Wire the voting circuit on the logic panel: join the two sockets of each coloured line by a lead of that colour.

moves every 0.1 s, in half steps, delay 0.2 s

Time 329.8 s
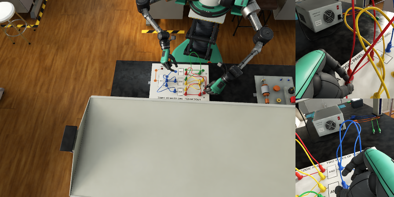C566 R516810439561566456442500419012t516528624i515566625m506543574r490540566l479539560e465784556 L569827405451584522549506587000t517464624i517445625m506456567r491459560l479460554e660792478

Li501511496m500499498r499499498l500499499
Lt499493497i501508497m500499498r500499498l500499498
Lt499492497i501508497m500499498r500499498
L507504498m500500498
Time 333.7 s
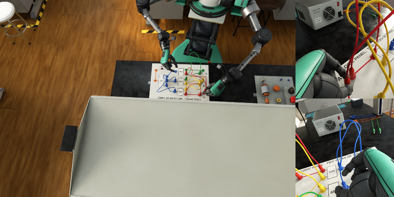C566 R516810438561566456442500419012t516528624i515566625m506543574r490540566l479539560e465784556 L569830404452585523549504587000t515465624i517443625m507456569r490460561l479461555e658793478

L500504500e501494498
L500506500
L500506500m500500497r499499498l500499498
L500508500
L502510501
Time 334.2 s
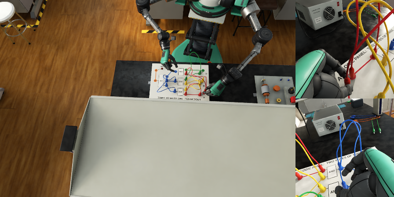C566 R516810438561566456442500419012t516528624i515566625m506543574r490540566l479539560e465785556 L569830404452585523549504587000t516465624i517443625m507456565r490459558l479460553e659792477

L502510501m500499499r500498499l500499499
L500510500
hold
L500506500
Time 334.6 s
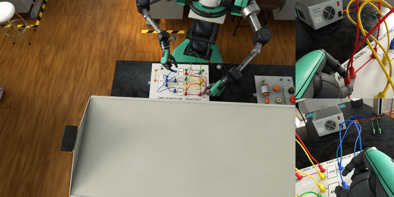C566 R516810439561566456442500419012t516528624i515566625m506543574r490540566l479539560e465785556 L569831404452585523549504587000t516465624i517443625m507456563r490458556l478459551e659793477

hold
hold
Lt503481493i502518492m500500501l500500501
Lt504470486i504529485r500500501
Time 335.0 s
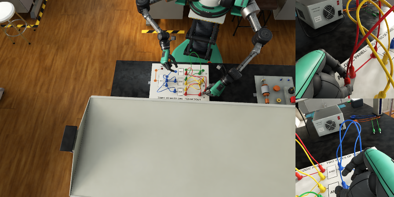C566 R516810438561566456442500419012t516528624i515566625m506543574r490540566l479539560e465785556 L569832404452585523549504587001t516465624i517443625m507455562r490457556l478458551e658793477

Lt505466483i506532482
L502506501i507533482
L502508501r500500499
L502512501i507533481l501500499
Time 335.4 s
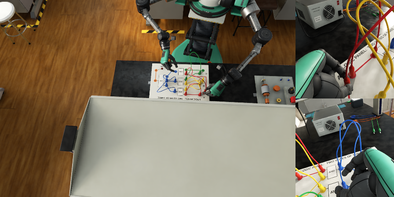C566 R516810438561566456442500419012t516528624i515566625m506543574r490540566l479539560e465785556 L569832404452585523549504587000t516464623i517443625m507455563r490457556l478458551e658793477

L502516501
L502518501
L503522500
L503524500
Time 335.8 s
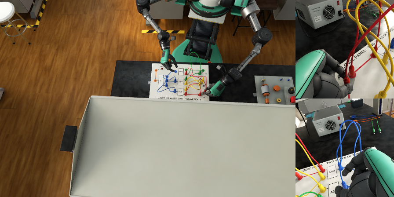C566 R516810439561566456442500419012t516528624i515566625m506543574r490540566l479539560e465785556 L569832404452585522549505587000t517464623i516443625m507455563r490457556l478458551e659793478

L502526501
L502530501
hold
hold
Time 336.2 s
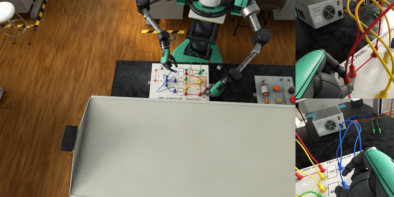C566 R516810439561566456442500419012t516528624i515566625m506543574r490540566l479539560e465785556 L569833403451585522549505587000t518464623i516443625m507455563r490457556l478458551e658794478

L502510501
L499502502t501474488i505526487
L499500502t500491497i501509497
Lt501500500i500499500
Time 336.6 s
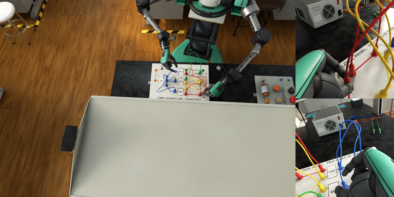C566 R516810439561566456442500419012t516528624i515566625m506543574r490540566l479539560e465785556 L569834404452585522549505587000t518464623i516443625m507455563r490457556l478458551e658794478

Lt501501500i500499500
Lt501501500i500499500
Lt500502500i500499500
Lt500505500i500495500m500501502r500501501l500501501
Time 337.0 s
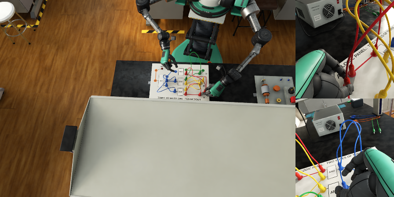C566 R516810438561566456442500419012t516528624i515566625m506543574r490540566l479539560e465785556 L569834404452585523549504587003t517466624i516441625m507455563r490457556l478458551e658794478

Lt499506500i500494499m500500502r500501502l501503503
Lt498504501i499495500m500502505r500502506l500501504
Lm499501507r500501504l500501503
R499500502 L503498500r500503504l500501505
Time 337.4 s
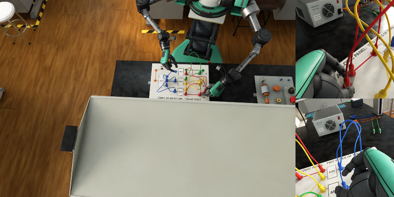C566 R516810438561566456442500419012t516528624i515566625m506543574r490540566l479539560e465785556 L569834404452585523549504587010t517471624i516436625m507455565r490458557l479460552e658794478

R490500510501498506500 L515488494t499500500m500500505r500502503
R478500518501496511500 L529476489m500500502r500501503l501500504
R464498530502494517500 L542460492500496500500m500500502r500500502l501500502
R448498540503490522500 L548446504500494500500r500500502
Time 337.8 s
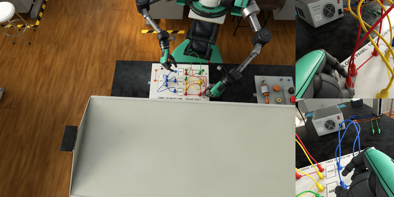C566 R515811440560568457443499418012t516528624i515566625m506543574r490540566l479539560e465784557 L571832403453585523549504587011t515472625i515434625m506457572r490461563l478461558e659794478

R433500549504488531500 L551426525502492501500r500499501
R420504549506486535500t499495500i500504500 L546410549503490500500t500503500i500498500m500499501r500499501e572458529
R409508538504486537500 L521400567501490498500t500505500i500496500r500499501e562452528
R400512520504486537500 L490398581503492500500
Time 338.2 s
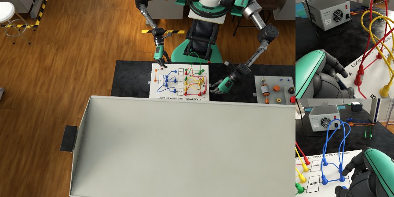C566 R502811448549579462449491414012t516528624i515566625m506543574r490540566l479539560e462783566 L581820405451585521544503590011t515472624i515434625m506457573r490460565l479461559e667790480

R394520505506486535500 L466400585503494500500
R392526491506486535500 L455404587503494500500
R393524484504486534500 L445408586501494498500
R395522481503486535500e503496480 L438414586501492498500
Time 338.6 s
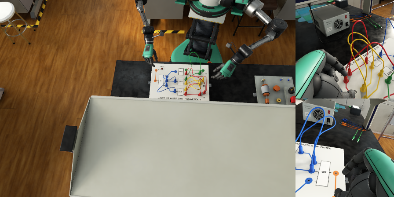C566 R481815452531590470462483409019t515523624i515570625m506543574r490540566l479539560e461781572 L578799422450585518538503592018t515477625i515430625m506456574r490460566l479461559e677781485

R396522480504486537500 L428422585501492498500
R402520476504488537500 L420430582502494501500e452454480
R413522478504490531500 L420442572502494501500
R428518481502490527500 L426452561501494498500
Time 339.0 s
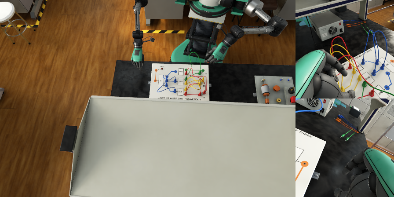C566 R458820449510596475476478405019t515523624i515570625m506543574r490540566l479539560e462781568 L564781439450585515533502595019t515477625i515430625m506456574r490460566l479461559e673773483

R447512486501492521500 L443464547
R465508490500494516500 L461474533500496500500
R482502494 L482486516
hold
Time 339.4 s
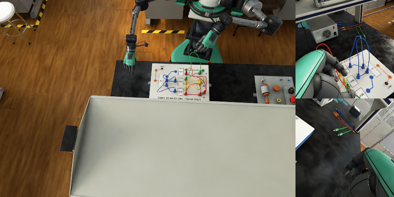C566 R443823445495597477486477404019t515523624i515570625m506543574r490540566l479539560e463783562 L550773451449585514529502596019t515477625i515430625m506456574r490460566l479461559e661765479

R500500500
hold
hold
B500497503
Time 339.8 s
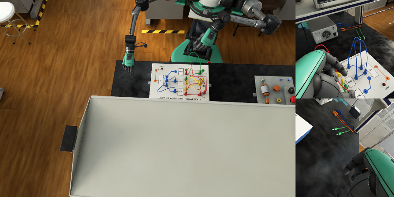C566 R442824444493597477488476404019t515523624i515570625m506543574r490540566l479539560e464783561 L549771452449585513528502596019t515477625i515430625m506456574r490460566l479461559e659764479

B499490509
L499500502 B499483515
B499476521
B500469527
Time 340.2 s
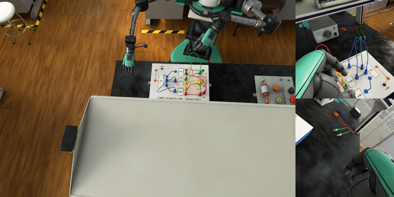C566 R442823443493597477489476404019t515523624i515570625m506543574r490540566l479539560e462783560 L550771452448585513526502596019t515477625i515430625m506456574r490460566l479461559e658764480

B499463533
B499458538
B499452542
B500447546
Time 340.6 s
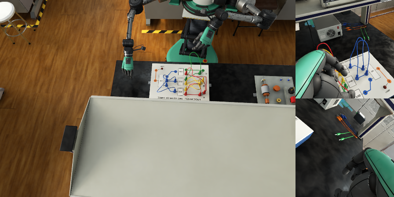C566 R441824435495597476497476403019t515523624i515570625m506543574r490540566l479539560e453783555 L547771453448585508518502598019t515477625i515430625m506456574r490460566l479461559e655764489

B500443550
B500440553
R500500500 B500438555
B500436557
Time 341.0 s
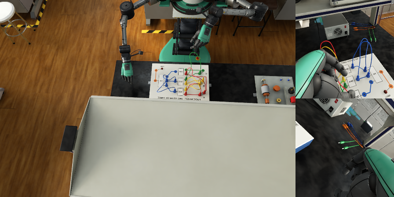C566 R441823423499597476510476403019t515523624i515570625m506543574r490540566l479539560e438783543 L544771456447585501505502600019t515477625i515430625m506456574r490460566l479461559e646764505

B500435558
B500434558
B500435557
B500436556
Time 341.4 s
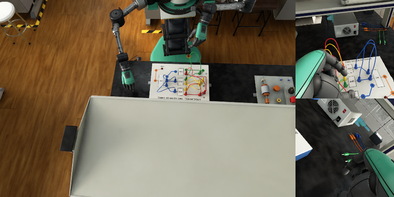C566 R444823409503597476526476407019t515523624i515570625m506543574r490540566l479539560e421783526 L540771458448585492488502599019t515477625i515430625m506456574r490460566l479461559e632764523

B500439555
B500442552
B500445549
B500449545
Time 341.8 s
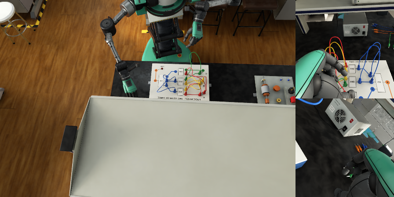C566 R449823395507597477541476412019t515523624i515570625m506543574r490540566l479539560e407783507 L535771459450585484472502596019t515477625i515430625m506456574r490460566l479461559e616764538

B500454541
B499460535
B499466530
B499473525
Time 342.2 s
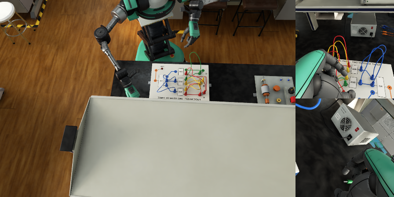C566 R455824384510597478552476418019t515523624i515570625m506543574r490540566l479539560e398783489 L532771458452585477460502592019t515477625i515430625m506456574r490460566l479461559e601764549

B499479519
B499486512
B500493506
hold
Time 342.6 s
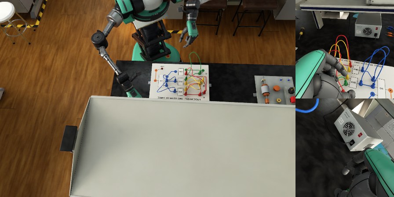C566 R458824379511597479557476422019t515523624i515570625m506543574r490540566l479539560e394783479 L530771459454585474454502589019t515477625i515430625m506456574r490460566l479461559e592764554

hold
hold
hold
hold
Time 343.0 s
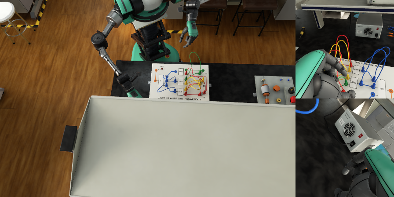C566 R459823379511597478558476422019t515523624i515570625m506543574r490540566l479539560e394783478 L531771459454585474453502588019t515477625i515430625m506456574r490460566l479461559e591764554

hold
hold
R498502493495498506500 L489512504500498500500
R494504485490494513500t500504500i500496500 L474528510
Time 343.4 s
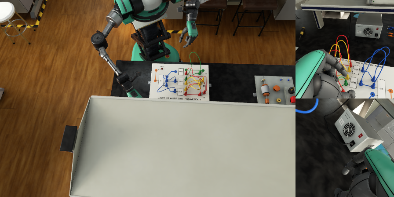C566 R459824379511597478558476422019t515523624i515570625m506543574r490540566l479539560e394783478 L531771459454585474453502588019t515477625i515430625m506456574r490460566l479461559e591764554

R490508477484490520500 L458548515500496500500
R487512472478486528500i500496500 L444564519500494500500
R486514466475484531500t500503500i500497500 L429580526500492500500
R484514465475484531500i500497499 L419592528502490501500e484512469
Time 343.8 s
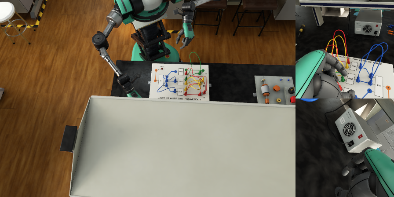C566 R457825375502596471564476427014t515526624i515567625m506543574r490540566l479539560e395783477 L524779461455585473451502587019t515477625i515430625m506456574r490460566l479461559e591765554

R484514465475486531500t501512497i502487496m500500498r500501498l500500498 L415596530502490501500
R486514466474486533500t500499500i499500500m500501500r500500501l501500500 L415596530501490498500
R484516465474484533500t501510498i501491498m500500499r500500499l500500499 L415598530501490498500
R484514465475484531500t500495502i499506502m500500501r500500501l500500501 L415596530500490500500
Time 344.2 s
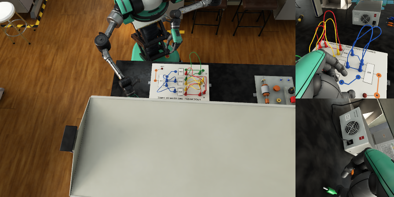C566 R453827367485587454577481439003t516533623i516559623m506543573r490540565l478539559e399784475 L508798466456585470445501584019t515477625i515430625m506456574r490460566l479461559e588769547

R484514465475486531500t501508498i501493498m500500499r500500499l500500499 L415596530500490500500e441532436
R486516466475486531500t499494502i499507502m500500501r500500501l500500501 L418594530500490500500e431532438
R484518469476486530500 L426584526500490500500e431536446
R485518473480488525500 L436572523500492500500e435536456
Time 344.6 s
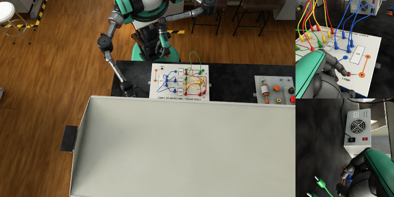C566 R449830359471572437586491450000t516535623i516558623m506543573r490540565l478539559e403786473 L490818472458585467440501580019t515477625i515430625m506456574r490460566l479461559e577775534

R490530484488492516500 L451556520500494500500e449530468
R498532493t500499500 L467536512500496500500e465520480
R498524499499500502500 L483518505
L494504501
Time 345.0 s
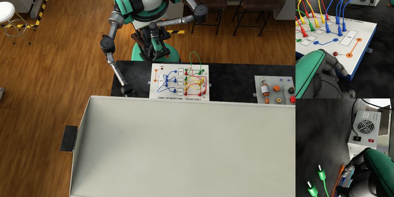C566 R447835354467559427591499458010t515529625i515564625m506543574r490540566l478539560e407788472 L477832477460584465435501576019t515477625i515430625m506456574r490460566l479461559e564782525

hold
hold
R502506501500502500500
R504514501500504500500
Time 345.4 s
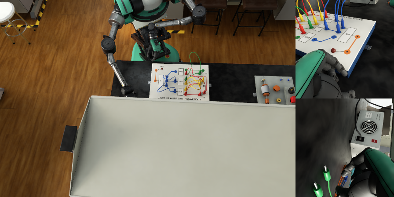C566 R447837353466559427591499457010t515529625i515564625m506543574r490540566l478539560e408790472 L476833477460585465435501576019t515477625i515430625m506456574r490460566l479461559e562784523

R504520501498504499500
R503524502498504499500
R499524502
R499522502
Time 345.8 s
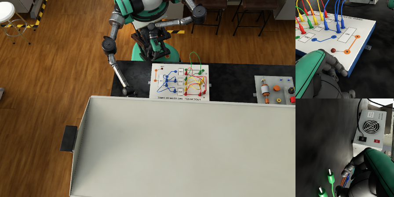C566 R447840354465559427590499455010t515529625i515564625m506543574r490540566l478539560e409791472 L476833477460585465435501576019t515477625i515430625m506456574r490460566l479461559e562784524

R500520500
R502516501
hold
R499504502
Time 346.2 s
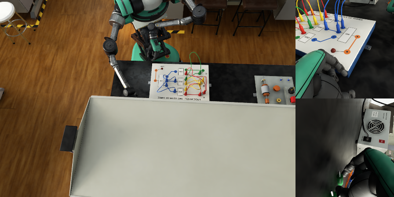C566 R447845354464559427589498455010t515529625i515564625m506543574r490540566l478539560e410794472 L476833477460585465435501576019t515477625i515430625m506456574r490460566l479461559e562784524

hold
Rt501500500
Rt501504500i500497500
Rt501506500i501495500 L500500500
R500502500i501494500
Rt501506500i501493500
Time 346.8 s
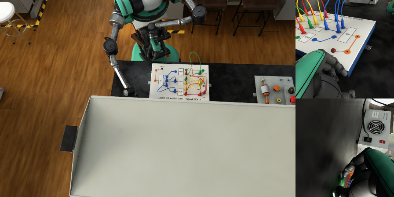C566 R447845354464559427589498455009t514530625i515564626m506543574r490540566l478539560e410794472 L476833477460585465435501576019t515477625i515430625m506456574r490460566l479461559e562784524

Rt501505500i501492500
Rt500505500i501492499
Rt500503499i501493498
Rt501508497i502489496m500500498r500500498l501500498
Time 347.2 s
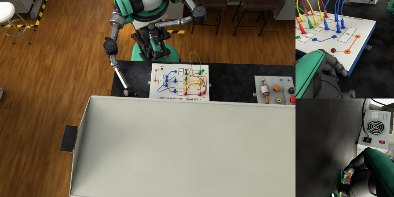C566 R448845354465559427589498455002t515535625i515560627m506543574r490540566l478539560e410794472 L476833477460585465435501576019t515477625i515430625m506456574r490460566l479461559e562784524

Rt502513495i503485494m500500497r500500497
Rt502514495i503485494m500500497l501501497
Ri503484494m500500497r500500497
Rm500500497r500500497l501500497
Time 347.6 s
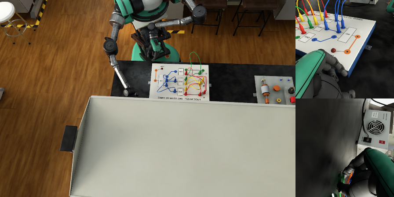C566 R448845354465559427589498455000t515537624i516559626m506544572r490540564l479539558e410794472 L476833477460585465435501576019t515477625i515430625m506456574r490460566l479461559e562784524

Rm500500497r500500497l500500498
R497502500m500500497r500500497l500500498
R497500500m500500497r500501497l500500498
hold
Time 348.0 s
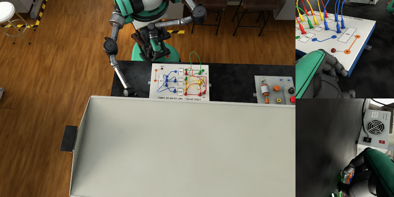C566 R448845354465559427589498455000t515537624i516559626m506544569r490540560l479540555e410794472 L476833477460585465435501576019t515477625i515430625m506456574r490460566l479461559e562784524

Rm500500497r500501498l500501498
Rt501512496i502485495m500500497
Rt501513496i502484495r499501498
Rt502511497i502486496m500501498l500501499
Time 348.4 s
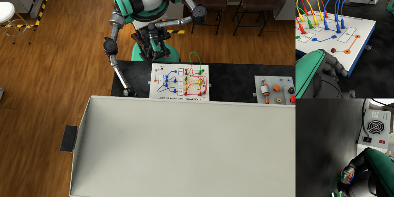C566 R447845354464559427589498455000t515537624i516559626m506544565r490541558l479540552e410794472 L476833477460585465435501576019t515477625i515430625m506456574r490460566l479461559e562784524

Rt501507498i501490497r499501499
R499498502i501491497m500501500r500501500
R499486502t501509497m500500501 L500498500
R500472500 L500496500500502500500
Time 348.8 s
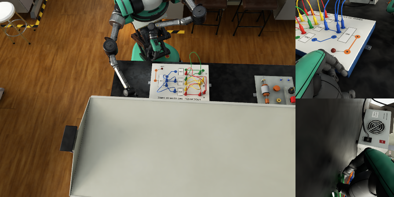C566 R447845354464559427589498455001t515536625i516559626m506545563r490542556l478541551e410794472 L476833477460585465435501576019t515477625i515430625m506456574r490460566l479461559e562784524

R502458507e482474501 L501494498500504500500
R502450520i501490497 L501492498500504500500
R503444538503502500500 L501490498500504500500
R505436552 L500486497500506500500
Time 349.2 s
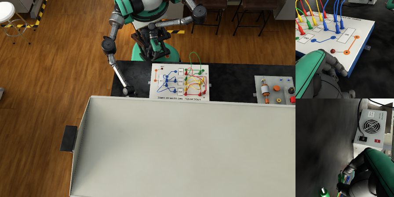C566 R447839355464559427589498455001t515536624i516559626m507545564r490542556l478541551e408791472 L476833477459585466436501577019t515477625i515430625m506456574r490460566l479461559e562784524

R506426566503504500500t501511497i502488496 L501486496500508500500
R507420575504504498500t501513496i502486495m500500499 L501486496499508502500
R509418579504504498500t502514495i503485494 L501484496499508502500
R508416577504504498500t502516494i503483494 L503484492500510500500
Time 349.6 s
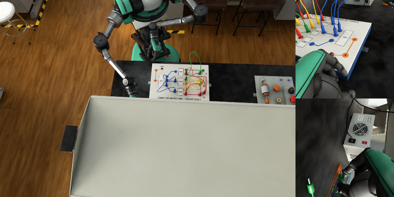C566 R449826367463560429588499453001t515536624i516558626m507545564r490542556l478541551e396786476 L476830476458585467440501580019t515477625i515430625m506456574r490460566l479461559e564782525

R508416577t502518493i503482493r500501499 L503488487502512501500
R509416579504502498500t503519493 L504490482502512501500e514488508
R509416579504504498500 L505494478500512500500
R509416579504504498500t502518494 L505498474500512500500
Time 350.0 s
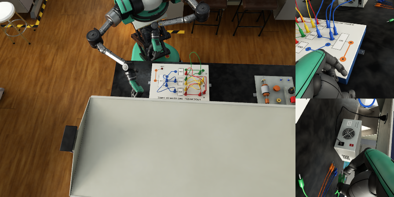C566 R450809383463562431587498451000t515536624i516558626m507545563r490543556l478541551e386781482 L477827474455584471446500584019t515477625i515430625m506456574r490460566l479461559e567781526

R509416579504504498500e482472516 L504502470499512502500
R509418579504504498500 L506504467499512502500
R508416577504504498500 L506506467500512500500
R509418579506504499500 L506508469500510500500
